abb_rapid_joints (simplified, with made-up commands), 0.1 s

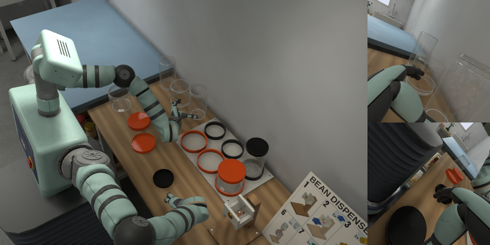R joints 78 115 -104 123 -54 53 65, 297 -372 56, 0 0 -100, 3 100 0, 81, tips 13 -24 96, 17 102 96, 3 104 97. L joints 101 5 -116 67 91 -128 -98, 614 28 73, 95 6 -31, 6 -100 0, 81, tips 13 25 95, 18 -103 96, 4 -103 97. Torso joints 191. Base. Camera 7 -872 1173, 37 57 -74, 84 -54 0
T_ROB_R: MoveAbsJ [78.0,115.2,-104.2,123.2,-54.5,52.7,65.2], v10, fine, tool0;
T_ROB_R: g_MoveTo 80.6;
T_ROB_R: Set_thumb [12.7,-24.3,95.6];
T_ROB_R: Set_index [17.4,102.5,95.9];
T_ROB_R: Set_middle [3.5,103.5,97.0];
T_ROB_L: MoveAbsJ [101.0,4.7,-116.5,66.9,91.4,-127.5,-97.7], v10, fine, tool0;
T_ROB_L: g_MoveTo 80.6;
T_ROB_L: Set_thumb [12.8,24.7,95.0];
T_ROB_L: Set_index [17.8,-102.6,96.2];
T_ROB_L: Set_middle [3.6,-103.3,96.8];
Set_torso [190.5];
Set_base [0.0,0.0,0.0];

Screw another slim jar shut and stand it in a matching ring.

T_ROB_R: MoveAbsJ [77.0,113.5,-105.2,122.3,-53.4,50.5,64.4], v80, fine, tool0;
T_ROB_R: Set_thumb [12.7,-20.3,98.0];
T_ROB_R: Set_index [17.4,97.6,99.8];
T_ROB_R: Set_middle [3.5,98.1,100.9];
T_ROB_L: MoveAbsJ [98.8,3.4,-116.1,60.0,85.9,-122.2,-104.5], v300, fine, tool0;
T_ROB_L: Set_thumb [12.8,19.8,97.9];
T_ROB_L: Set_index [17.8,-98.1,99.3];
T_ROB_L: Set_middle [3.6,-98.4,99.7];
Set_base [0.0,-0.1,0.0];
